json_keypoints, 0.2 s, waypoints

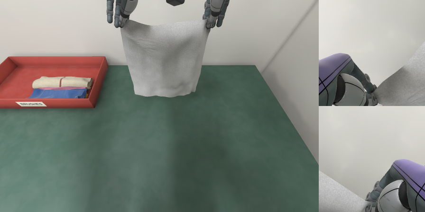R 514 -124 390, 26 0 -97, 97 0 26, 0, tips 13 46 123, 22 52 126, 2 49 125, -12 47 122. L 514 95 390, 24 37 -90, -97 0 -26, 0, tips 15 -50 123, 23 -54 127, 5 -44 124, -13 -47 121. Base. Head 0 54. Camera 139 0 550, 59 0 -81, 0 -100 0
{"right": {"points": [483.3, -123.8, 506.1, 504.4, -124.3, 387.5, 523.8, -124.2, 392.7], "thumb": [13.4, 46.0, 123.4], "index": [21.9, 51.9, 126.2], "middle": [2.4, 49.2, 125.4], "ring": [-12.5, 46.8, 121.9]}, "left": {"points": [484.9, 50.4, 497.2, 504.1, 95.0, 387.0, 523.4, 95.0, 392.2], "thumb": [14.8, -49.9, 122.6], "index": [22.8, -54.1, 126.7], "middle": [4.6, -43.9, 123.9], "ring": [-12.9, -47.1, 121.1]}, "base": [0.0, 0.0, 0.000], "head": [0.001, 0.944]}

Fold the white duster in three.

{"right": {"points": [483.9, -123.2, 505.9, 504.8, -123.9, 387.3, 524.4, -123.8, 392.5], "thumb": [20.3, 80.7, 102.5], "index": [18.1, 25.1, 112.8], "middle": [5.0, 38.7, 119.4]}, "left": {"points": [485.5, 51.0, 497.0, 504.6, 95.5, 386.7, 523.9, 95.5, 391.9], "thumb": [19.9, -81.4, 102.0], "index": [18.5, -27.7, 113.7], "middle": [5.4, -36.0, 118.4], "ring": [-12.9, -47.7, 121.2]}, "base": [0.6, 17.4, 0.000], "head": [-0.001, 0.944]}
